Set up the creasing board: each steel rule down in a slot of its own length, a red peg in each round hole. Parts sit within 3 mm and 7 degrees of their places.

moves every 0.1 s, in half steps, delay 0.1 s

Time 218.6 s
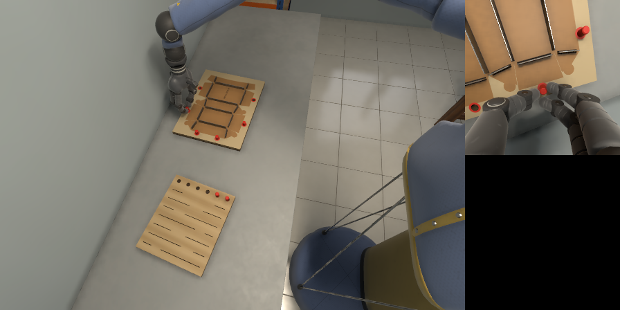C559 R442714445498599489438490422008t500482676i515518679m485507675e542579458

R503468497t500496500m500512503
R505464488i500500499
R509464474i500499500m500504501
R517470452
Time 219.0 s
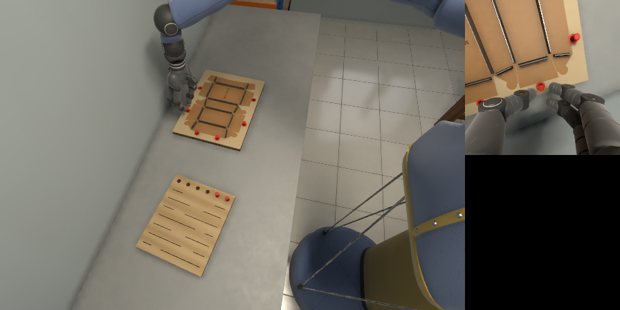C559 R443708442497599489438490422019t500478676i515521678m485519677e544575460

R524478433503500500500e503492503
R532484405m500501500e500492500
R540488383e499502498
R543494375500500500500e493508495
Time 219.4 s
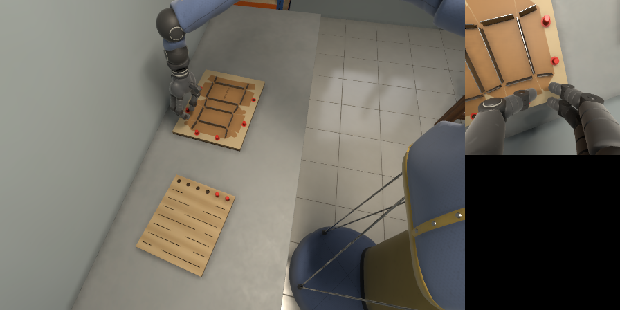C559 R449704422497600491438491422020t500478676i515520678m485520678e546573461

R546498375e487510490
R545498376502500499500e477510482
R543498375e474508478
R543498375500500500500
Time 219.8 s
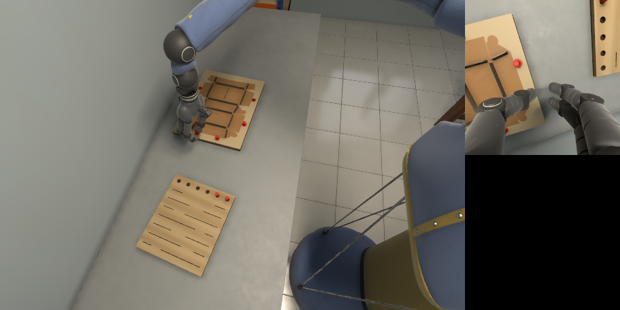C559 R459704394497600493438492422020t500478676i515520678m485520678e541574458

R542496376501500502500
R545502376e458516462
R543506377e450514453
R540512383502500499500
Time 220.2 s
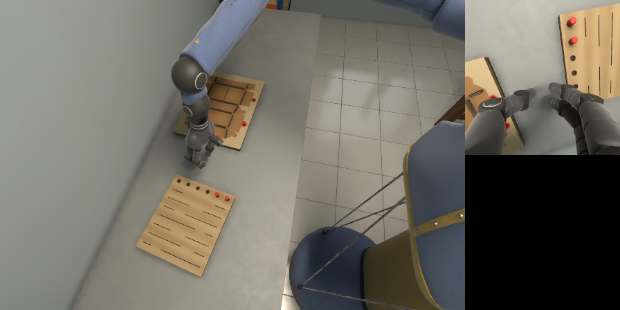C559 R468705367496600494438492422020t500478676i515520678m485520678e532577450

R537516395
R530516415500498500500
R522516437
R515514456500500500500
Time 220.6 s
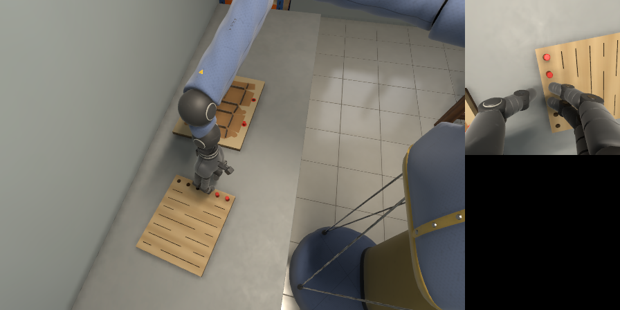C559 R474709348496600495438493422020t500478676i515520678m485520678e523582440

R511510473
R507504484
R503500495
hold
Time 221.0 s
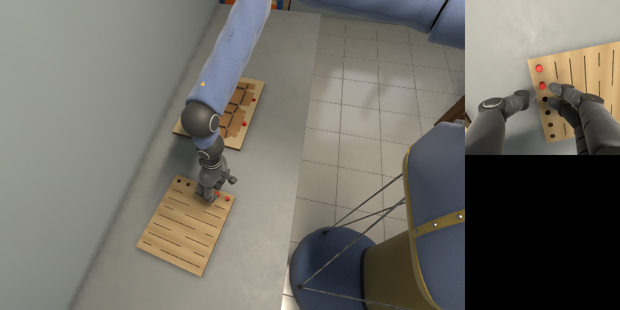C559 R475711344496600495438493422020t500478676i515520678m485520678e522584437

R502498499
R502500499
R502510499
R500520497e499512496
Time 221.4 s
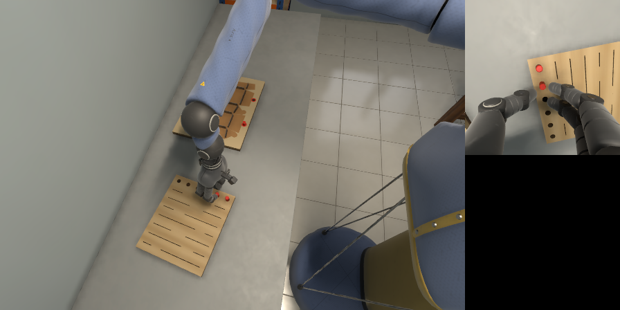C559 R475712344496600495438493422020t500478676i515520678m485520678e522585437

R500520497e499512496
R502514499e502512499
R502510499e504508505
R502504499
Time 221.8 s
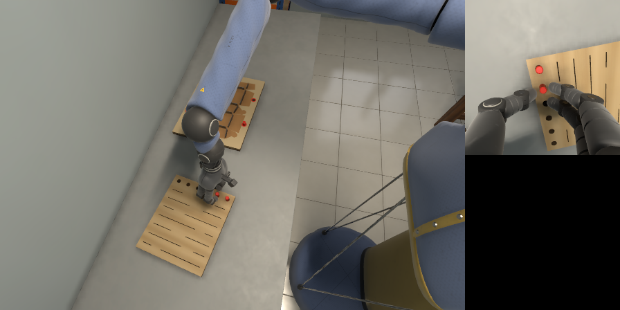C559 R475716344496600495438493422020t500478676i515520678m485520678e521587437

R502502499
hold
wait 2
Rt500504500i500495499m500496500
Ri500495499
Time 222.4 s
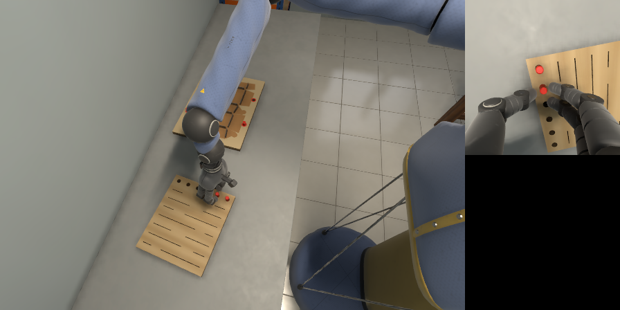C559 R475717344496600495438493422019t500478676i515520678m485520678e521587437

Rt500504500i500495500
Rt500504500i500496500m500496500
Rt500504500i500496500m500496500
Rt500504500i500495500m500496500
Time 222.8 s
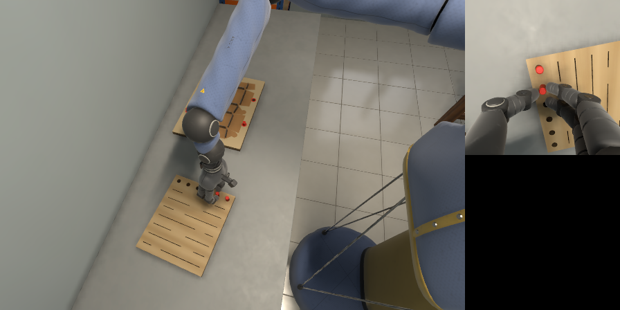C559 R475717344496600495438493422009t500483676i515515678m485515678e521587437

Rt500499500i500501500m500496500
Ri500501500m500496501
Rm500496501
Rm500495500
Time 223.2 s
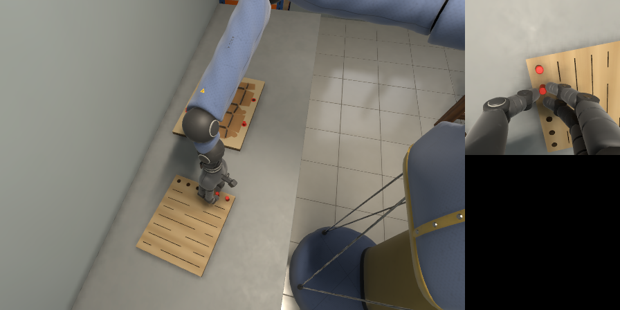C559 R475717344496600495438493422007t500483677i515515678m485511678e521587437

Rt500506498i500495498m500497498
Rt500511496i500491497m500495497
Rt500514495i500488496m500493496
hold
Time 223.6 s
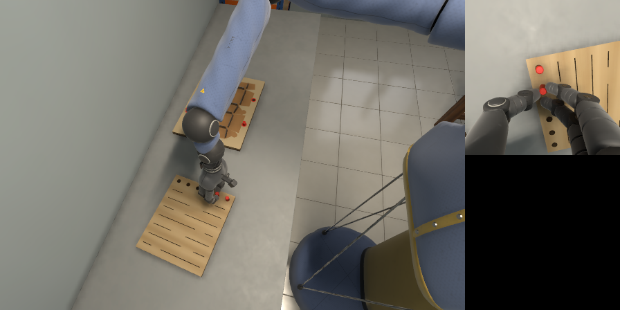C559 R475717344496600495438493422001t500487675i515515678m485505676e521587437

Ri500486495
Ri500485494m500497499
hold
hold
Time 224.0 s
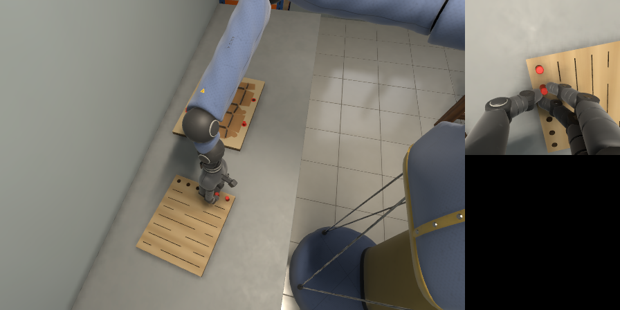C559 R475717344496600495438493422000t500488675i515515679m485502675e521587437

R502494499
R502486499
R502478496
R502472499
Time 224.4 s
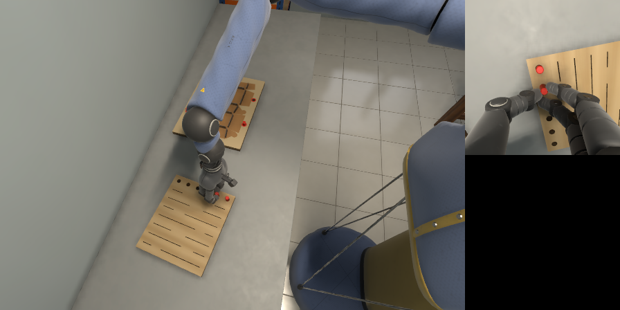C559 R475715344496600495438493422000t500488675i515515679m485502675e521586437

R504468505
R507466515
R511468532
R518474553e539478546
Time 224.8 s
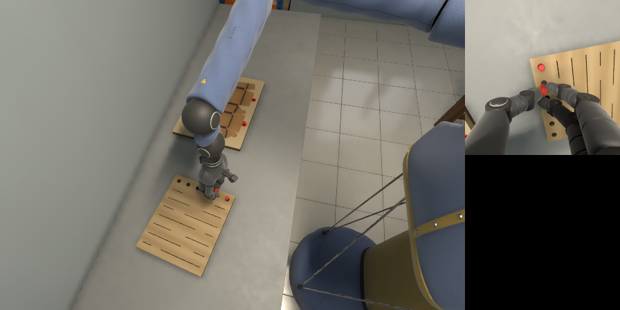C559 R476709347496600495438493422000t500488675i515515679m485502675e525582441

R527482579e558480563
R535488604e581484581
R540492618e596490586
R542496621499500498500e604492583
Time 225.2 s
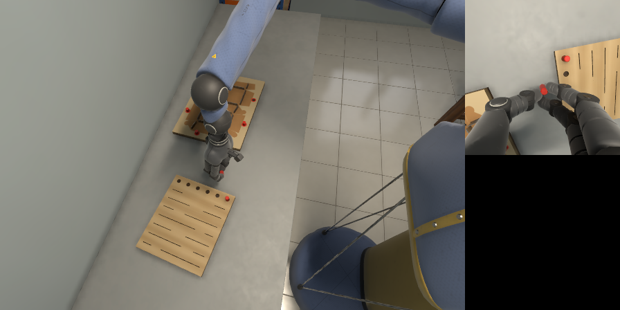C559 R483706367495600494438493422000t500488675i515515679m485502675e541578458

R541496620e606490576
R541498620e604492567
R539498621e603490560
R539498621e602492553
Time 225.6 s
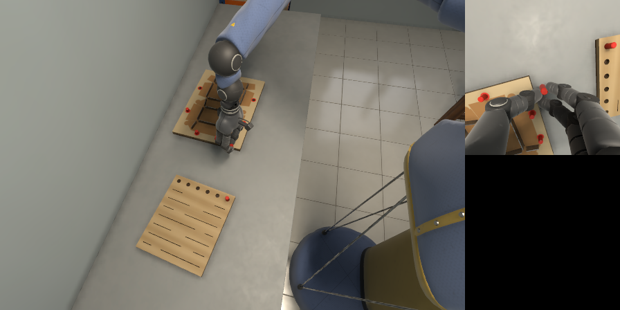C559 R492706395496600494438492422000t500488675i515515679m485502675e565575473

R539496621t500509497i500484494e602490547
R541498623e603496541
R538498622e598492535
R539502621e588496527
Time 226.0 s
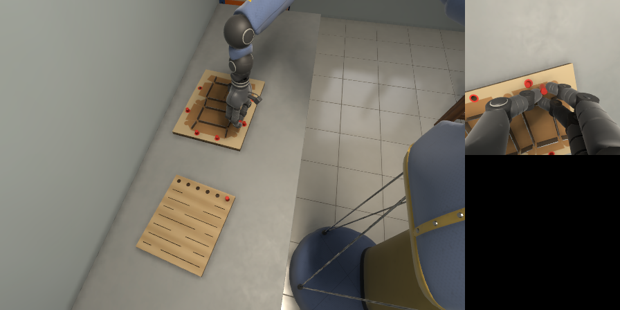C559 R501705423496600493438492422000t500488676i515515679m485502675e588573483

R538502617e587500523
R536504608500502500500e571500516
R532508591
R524510572
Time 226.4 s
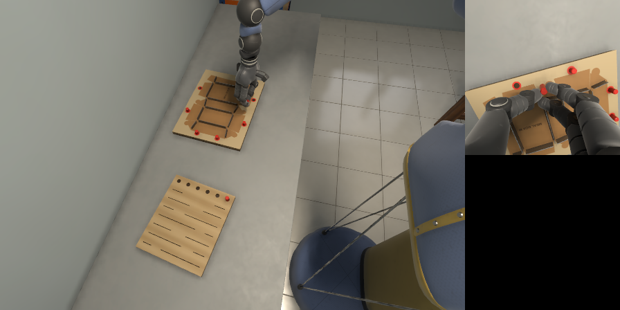C559 R509707449496600493437492422000t500488676i515515679m485502675e604573487

R517508551
R511504532500500500500
R509502516
R504498505
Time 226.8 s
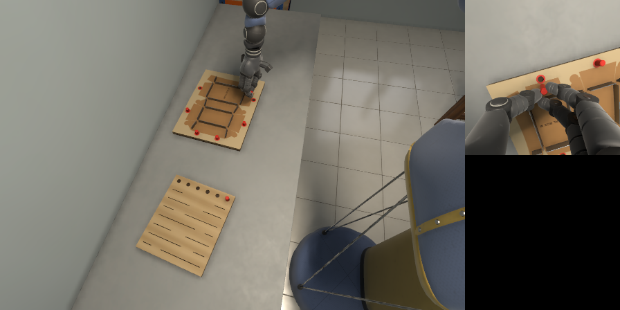C559 R513709459496600492437492422000t500488676i515515679m485502675e609573487

hold
hold
hold
hold
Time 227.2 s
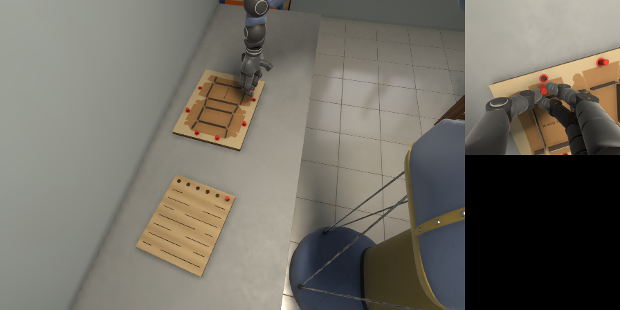C559 R513709460496600493437492422000t500488676i515515679m485502675e609573487

hold
hold
R500496497
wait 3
R509502489
R514506483498500501500
R513510484
